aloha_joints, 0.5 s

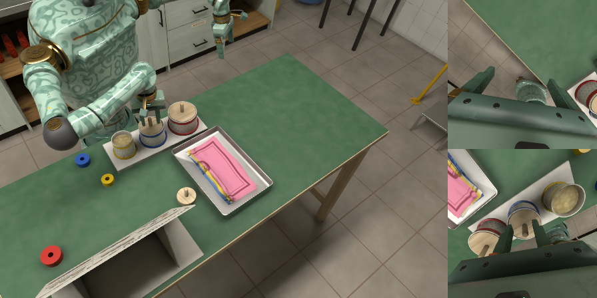R joints 99 39 -83 121 -126 118 -93, 407 -135 977, -1 0 -100, -70 -71 1, 40. L joints 82 67 -55 121 132 -131 -73, 450 330 1016, 18 3 -98, 17 -99 0, 110. Torso joints 275. Base. Camera 997 -743 1905, -26 54 -80, 87 49 5
[1.433, 1.175, -0.963, 2.114, 2.300, -2.288, -1.276, 1.00, 1.732, 0.681, -1.442, 2.119, -2.203, 2.066, -1.617, 0.36, 0.275, 0.000, 0.000, 0.000]

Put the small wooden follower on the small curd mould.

[1.434, 1.174, -0.963, 2.114, 2.301, -2.289, -1.275, 1.00, 1.772, 0.731, -1.498, 1.896, -2.193, 2.028, -1.822, 0.36, 0.275, 0.000, 0.000, 0.000]
